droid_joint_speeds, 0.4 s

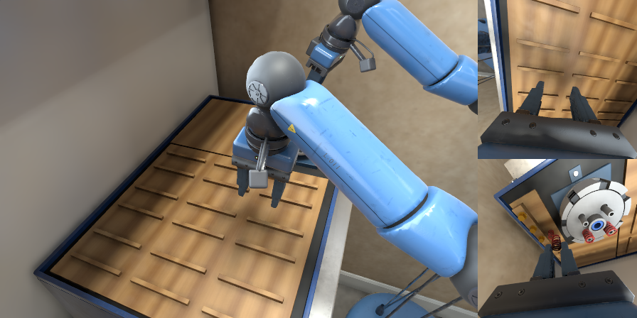R joints -14 5 121 -5 -105 12, 495 -136 125, 36 -1 -93, 1 100 0, 18. L joints -4 -2 123 0 -113 -71, 426 189 81, 13 -1 -99, 96 25 13, 52. Torso joints 832. Base. Camera 208 501 476, 49 -59 -64, -80 -60 -6

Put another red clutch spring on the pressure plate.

[-0.36, 0.04, 0.09, -0.13, -0.16, 0.28, 0.88, -0.01, 0.00, 0.00, 0.00, 0.00, 0.00, 0.45, 0.000, 0.000, 0.000, 0.000]
